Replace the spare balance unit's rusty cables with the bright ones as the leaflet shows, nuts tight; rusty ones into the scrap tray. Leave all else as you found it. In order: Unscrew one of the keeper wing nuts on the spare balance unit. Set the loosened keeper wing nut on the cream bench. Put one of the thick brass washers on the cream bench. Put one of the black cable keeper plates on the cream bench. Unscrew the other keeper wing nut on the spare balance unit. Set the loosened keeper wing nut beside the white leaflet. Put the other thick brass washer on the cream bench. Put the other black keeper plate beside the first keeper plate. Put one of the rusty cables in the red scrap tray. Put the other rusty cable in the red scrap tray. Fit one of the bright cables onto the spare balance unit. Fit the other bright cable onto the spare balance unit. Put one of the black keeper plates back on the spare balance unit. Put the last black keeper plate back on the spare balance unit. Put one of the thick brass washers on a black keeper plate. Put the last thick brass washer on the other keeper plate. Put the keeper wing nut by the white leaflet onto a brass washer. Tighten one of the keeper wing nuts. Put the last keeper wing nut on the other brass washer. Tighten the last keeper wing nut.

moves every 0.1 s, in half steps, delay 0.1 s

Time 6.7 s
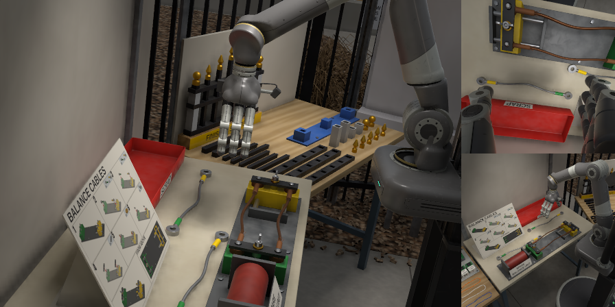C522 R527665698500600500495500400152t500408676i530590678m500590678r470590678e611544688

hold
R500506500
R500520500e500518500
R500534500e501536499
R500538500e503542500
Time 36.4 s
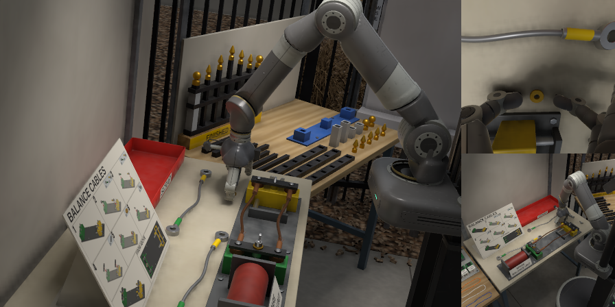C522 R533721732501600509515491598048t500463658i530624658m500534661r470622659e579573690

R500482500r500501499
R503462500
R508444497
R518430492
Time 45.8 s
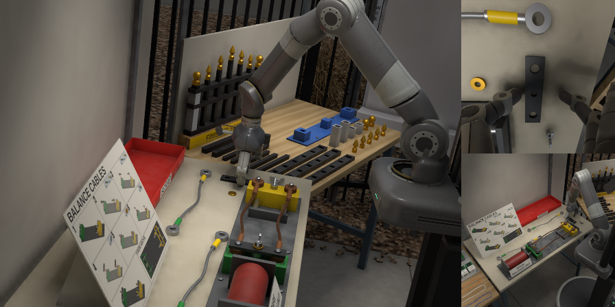C522 R540718757501600507516493599065t500459672i530622660m500547678r470625657e582574703

Rt500474503
Rt500475503
hold
Rt500476502i500503497
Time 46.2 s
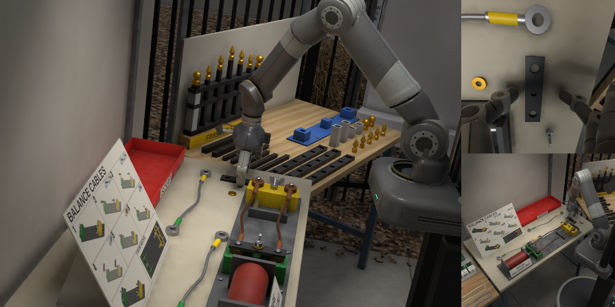C522 R540717757500600506516494599070t500454674i530621660m500547678r470625657e582574704

hold
R501528487
Rt500480501i500503497
hold
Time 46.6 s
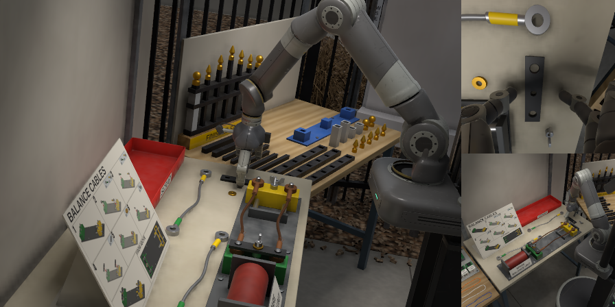C522 R540717757500600505515495599074t500450675i530620661m500547678r470625657e582574704

R501524487t500481501
R501508487i500503497
R502488486t500484501
R500458479507500498500t500492500i500503497
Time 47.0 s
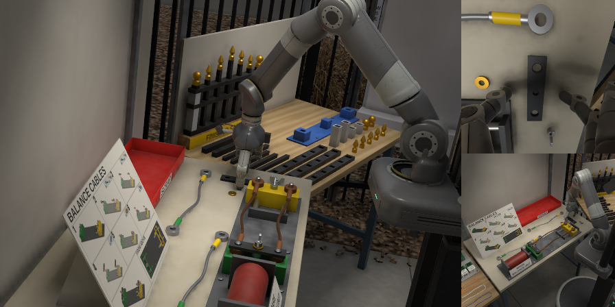C522 R540717756501600506516494599087t500437677i530618663m500547678r470625657e583573704

R502432464t500509500i500503497
R503436436500500500500t500515499
R504454408497500500500t500515499
R503468391496500499500
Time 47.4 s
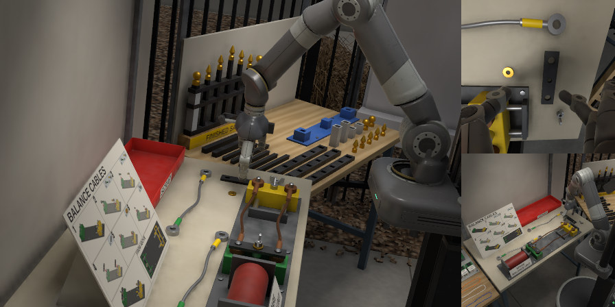C522 R541704745500600507516493599081t500443676i530616665m500547678r470625657e590565694

R504476381496500499500i500506495
R505480379494500500500
R505482379493500499500
R504480381493500499500t500501500i500505496
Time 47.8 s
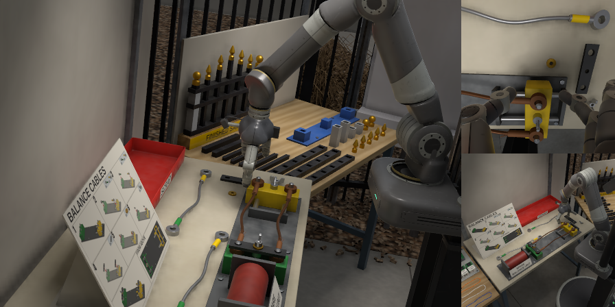C522 R542698718500600504516496599075t500449676i530618663m500547678r470625657e600558682

R503480382493500499500i500505496
R506480382493500499500i500505496
R504482381493500502500i500504496
R504482381493498502500
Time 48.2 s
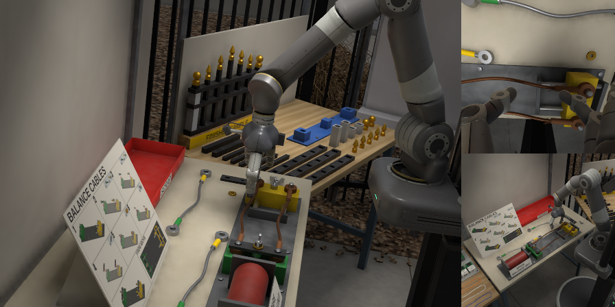C522 R544694691500600499516501599074t500450676i530622659m500547678r470625657e609554675

R506480382493498499500
R504480384493500499500
R503480382494500500500
R503480382493500502500
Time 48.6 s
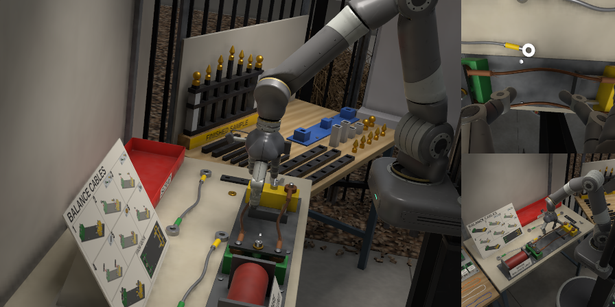C522 R545689665499600495516505599074t500450676i530624657m500547678r470625657e616552670

R504480381492500501500
R506480382
R504480384494498500500
R504482386493498502500
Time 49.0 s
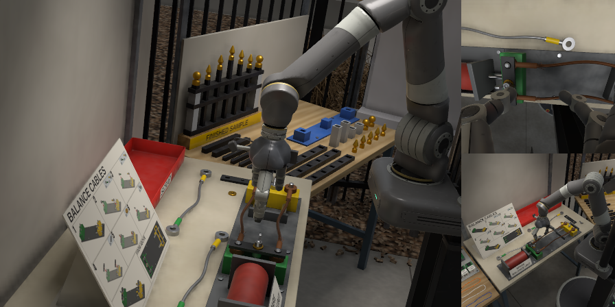C522 R546685638499600492516508598074t500450676i530624657m500547678r470625657e619551665

R505482395493500502500
R503484412494500500500
R503488428494500500500
R501492448
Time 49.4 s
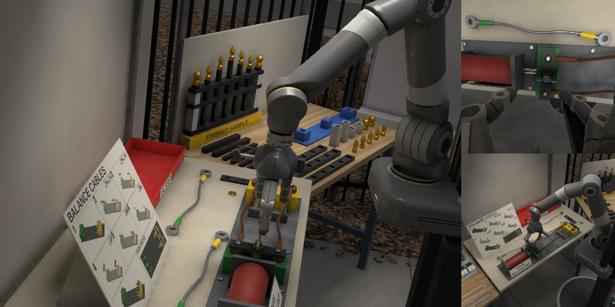C522 R547681615498599488515512598074t500450676i530624657m500547678r470625657e619552659

R501494466
R502498483
R501500496
hold
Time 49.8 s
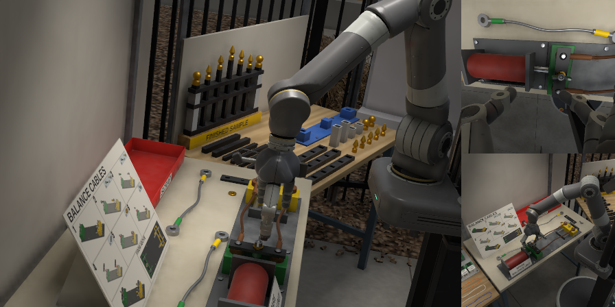C522 R548680609498599487515513598074t500450676i530624657m500547678r470625657e619553656

hold
hold
R503510505
R506524508
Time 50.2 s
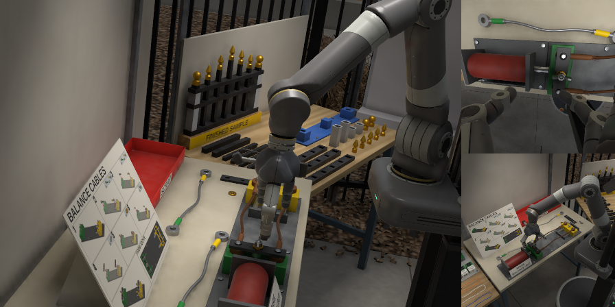C522 R548680609498599487515513598074t500450676i530624657m500547678r470625657e619553656

R507534507
R506538505
R504540504
R503536503
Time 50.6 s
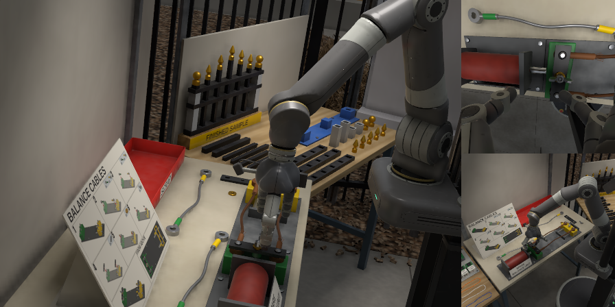C522 R549687610498599487516513598074t500450676i530624657m500547678r470625657e617554655

R500524500
R499512501
R492504515
R485500526
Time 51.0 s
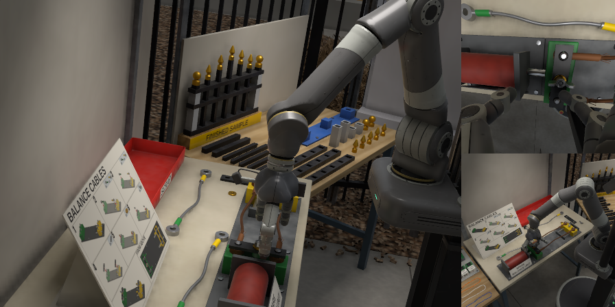C522 R549693611498599487515513598074t500450676i530624657m500547678r470625657e614556653

R471500520
R461500508
R457498494
R462498480
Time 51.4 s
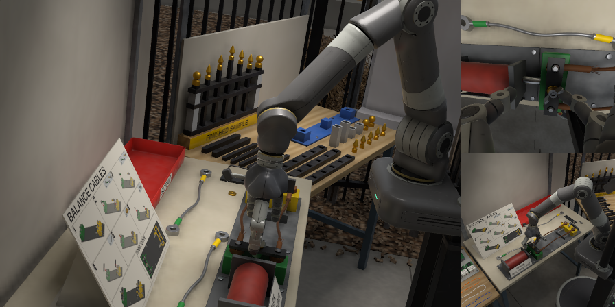C522 R544693614498599487516514598074t500450676i530624657m500548678r470625657e611557653

R475500468
R490500459
R508500461m500496500
R521500468m500495500
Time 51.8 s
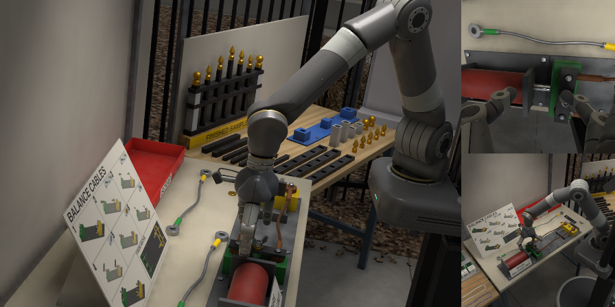C522 R538693607498599487516513598078t500450676i530624657m500551678r470625657e608560649

R534500479m500494500
R542500492m500494500
R543498509
R540500524
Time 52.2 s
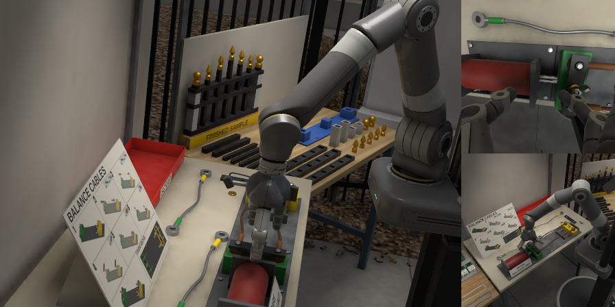C522 R545692604498599487515513598071t500450676i530624657m500544678r470625657e611559648

R526502537
R512502540m500504500
R494502540m500506501
R478500534m500508501
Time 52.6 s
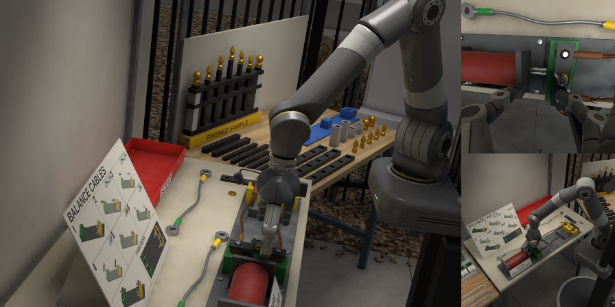C522 R550692611498599487515513598068t500450676i530624657m500541678r470625657e615556653

R467500522499500499500m500509501
R458500508m500508500
R456500493m500506500
R462500477
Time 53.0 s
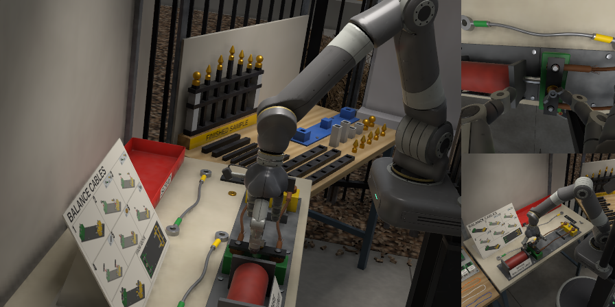C522 R544692614498599486516514598076t500450676i530624657m500549679r470625657e611557653

R474500466m500499500
R491500462
R508498464m500494499
R522498466m500493499
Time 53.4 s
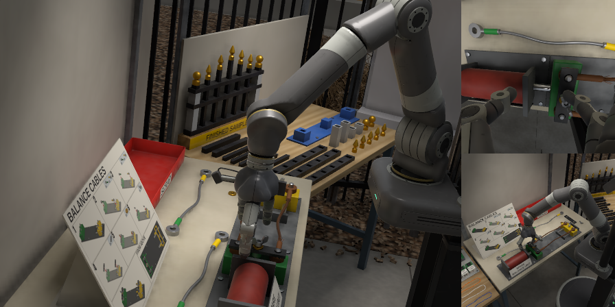C522 R538692608498599486516514598081t500450676i530624657m500555678r470625657e608560649

R534500479m500491499
R542500492m500491500
R543500509m500493500
R541500523
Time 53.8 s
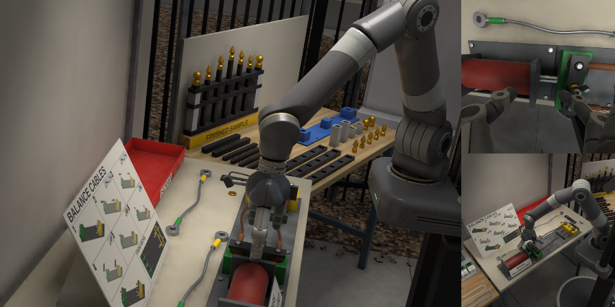C522 R545692604498599486515514598072t500450676i530624657m500545677r470625657e611559649

R528502535
R512502540m500504501
R494502540m500506501
R479502535m500508501
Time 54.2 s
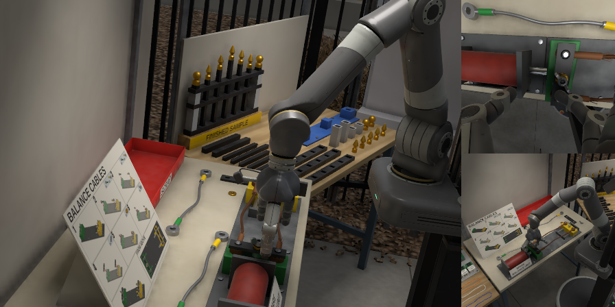C522 R550692610498599486515514598067t500450676i530624657m500540677r470625657e615556653

R466502523m500509501
R458500508m500508501
R456498493m500507501
R463500478
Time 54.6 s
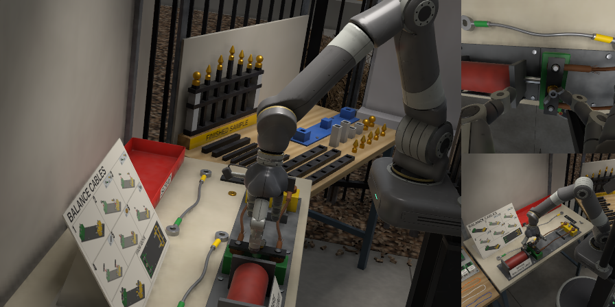C522 R543692614498599486516514598075t500450676i530624657m500549678r470625657e611557653

R475500468
R489500461m500497499
R506498463m500494499
R522500469m500492499
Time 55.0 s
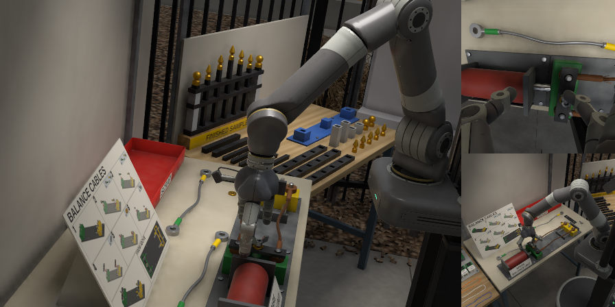C522 R538692608498599486515514598082t500450676i530624657m500555679r470625657e608560649

R534500479m500491499
R542500492m500491500
R543500509m500492500
R541500523
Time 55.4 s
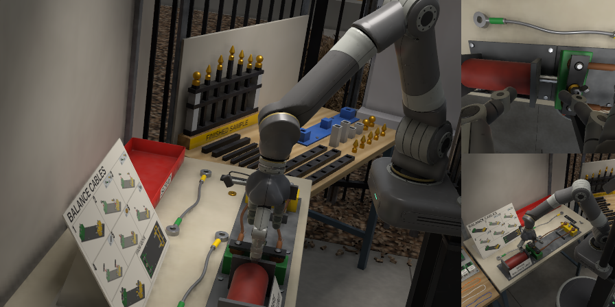C522 R544692604498599486515514598074t500450676i530624657m500547677r470625657e611559649

R528502535
R514502542m500504501
R495502541m500507501
R479502535m500509501
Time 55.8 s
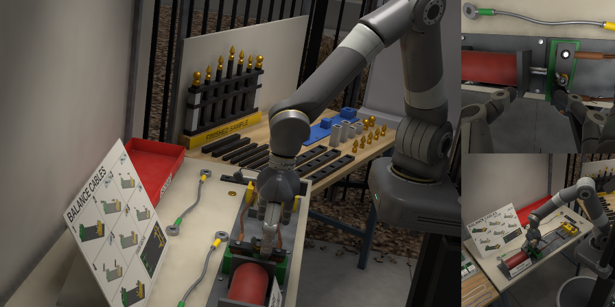C522 R550692611498599486515514598066t500450676i530624657m500540677r470625657e615556653

R466502523m500510501
R458500508m500509500
R456498493m500507500
R462500480
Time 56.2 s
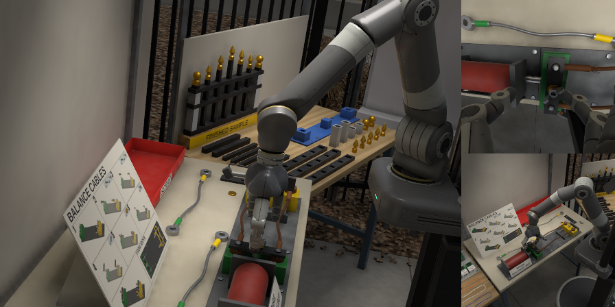C522 R542692614498599486516514598077t500450676i530624657m500551678r470625657e612557653

R475500468m500499500
R489500461m500496500
R506498463m500494500
R522498469m500492500
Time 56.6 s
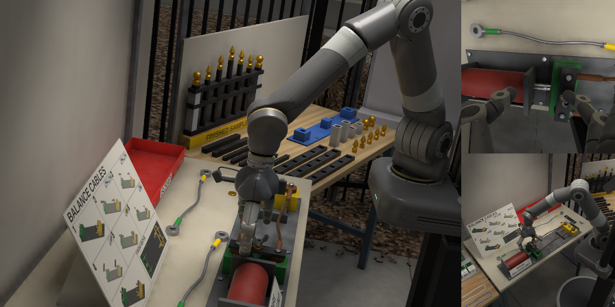C522 R538692608498599486515514598082t500450676i530624657m500555678r470625657e608560649

R534500479m500491500
R541500493m500491500
R543500509m500493500
R541502523
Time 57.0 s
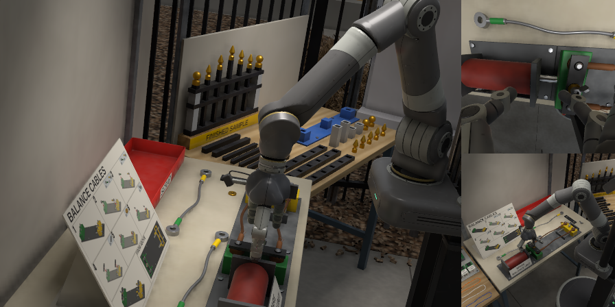C522 R544691604498599486515514598073t500450676i530624657m500547678r470625657e612559649

R528502535
R514502542m500503500
R495502541m500506500
R479502535m500508500
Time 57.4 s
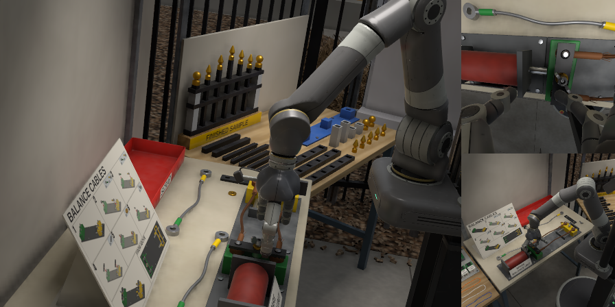C522 R550691611498599486515514598066t500450676i530624657m500540678r470625657e615556653

R466502521m500509500
R458500508m500509500
R460500491m500503500
R468500479
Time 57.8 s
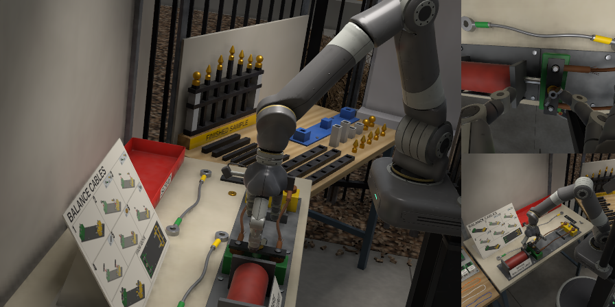C522 R543692614498599486515514598075t500450676i530624657m500548678r470625657e612557653

R483500483m500498500
R500500494
R504498501
hold
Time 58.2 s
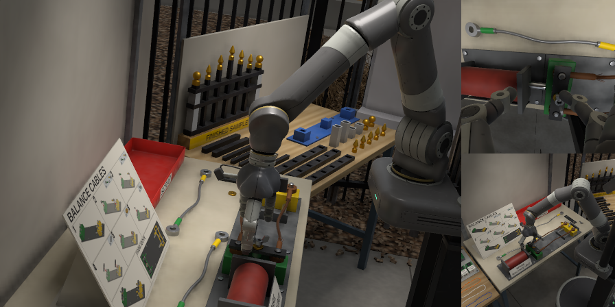C522 R539692611498599486515514598075t500450676i530624657m500548678r470625657e609559651

hold
hold
hold
R503496505503494500500t500504496m500494494
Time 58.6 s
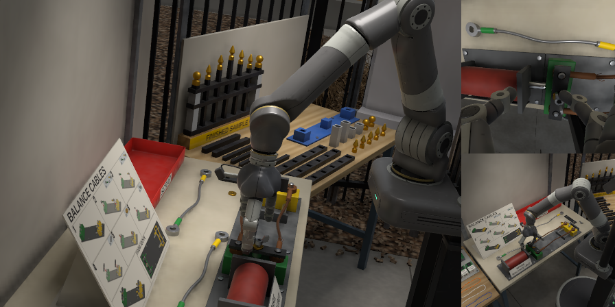C522 R539692612498599486515514598075t500450676i530624657m500548678r470625657e609559651

R508492512506488500500t500505495m500493493
R511494515508482499500t500506493m500494493
R514500518508478499500t500505493m500496493
R514504520510476501500t500505492m500496492
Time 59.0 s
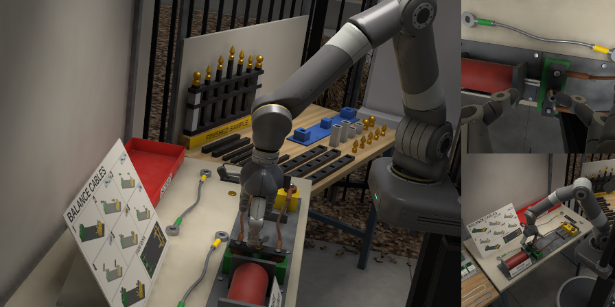C522 R541690614499600491504509599061t500456670i530624657m500540670r470625657e610558652

R514508520511476499500t500504493m500496492
R514510518510478501500m500496494
R511514515508482499500t500501496m500496496
R509516514507486501500t500501497m500496498
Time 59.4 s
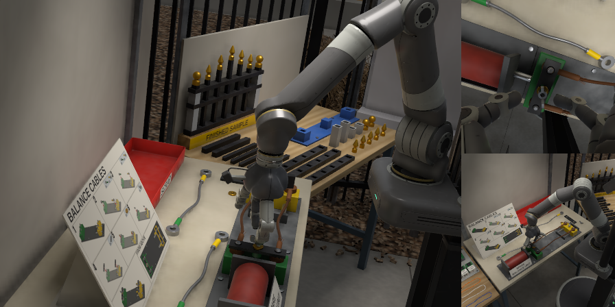C522 R544692618500600497488503599051t500461663i530624657m500535662r470625657e611558652

R506518511504488501500t500502496m500496499
R505516507503492500500t500503498m500495500
R503516505503496500500t500504499m500495500
R501514501m500495500
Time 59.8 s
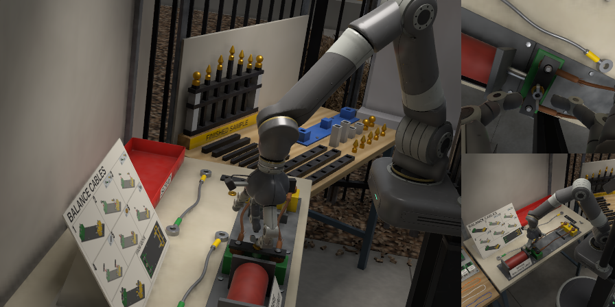C522 R545696621500600501479499598042t500464658i530624657m500530660r470625657e610559651

R501510499t500503500m500495500
R500504500t500505500m500495500
R500502500t500506500m500495500
Rm500495500
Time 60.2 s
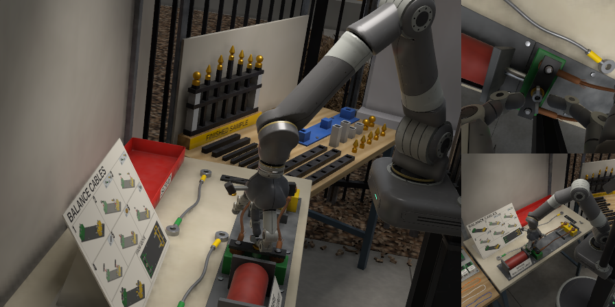C522 R546698621500600502479498598032t500468658i530624657m500524660r470625657e609559649

Rt500504500m500495500
Rt500504500m500495500
Rt500504500m500495500
Rt500505500m500495500
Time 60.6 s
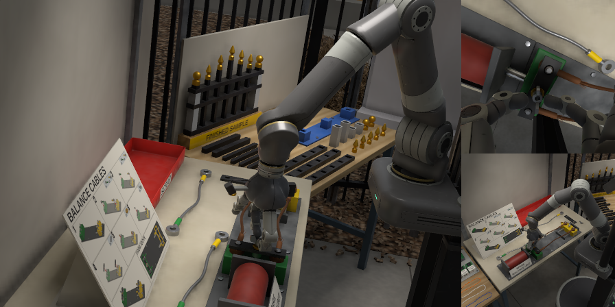C522 R546698621500600502479498598022t500473658i530624657m500518660r470625657e609559649

Rt500505500m500495500
Rt500505500m500499500
Rt500505500m500501500
Rt500505500
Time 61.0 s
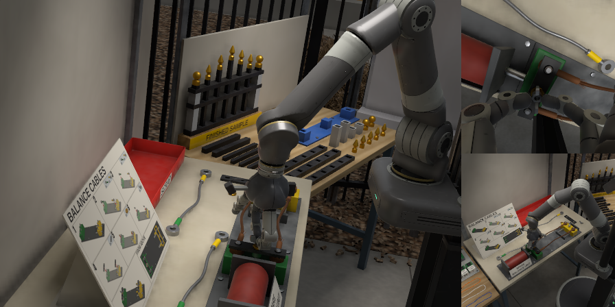C522 R545698621500600502479498598014t500478658i530624657m500515660r470625657e609559649

R500498500t500505500
Rt500502499
R500498500t500501498i500499501m500495498r500498502
R500498500t500502498i500495505m500494497r500496504
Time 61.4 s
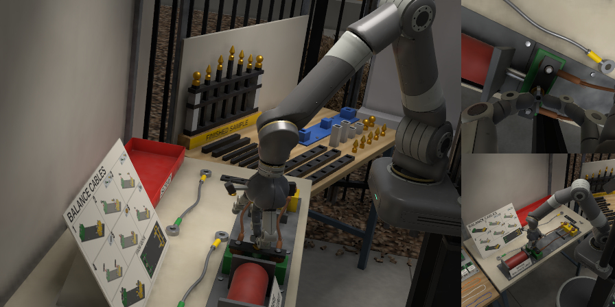C522 R546698621500600502479498598012t500482658i530624657m500517660r470625657e609559649

Ri500494505r500495505
R501496501t500503498i500493506m500494497r500495504
Rt500504498i500495504r500495504
R500492500i500493505m500493497r500496503
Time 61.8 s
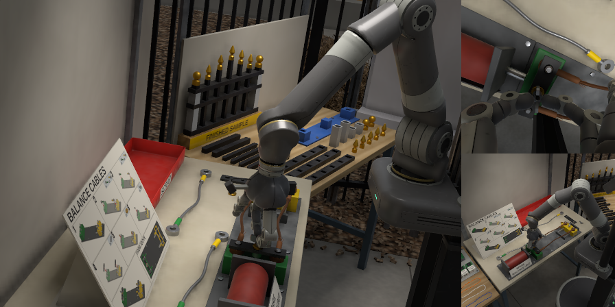C522 R546697621500600501479498598010t500481658i530618663m500515660r470618663e610559650

R500488500t500505497i500493505m500492496r500498501
R500484500t500506497i500493505m500491496r500499500
R499480501i500493505r500500499
R499482501t500507496i500493504m500490495r500502499
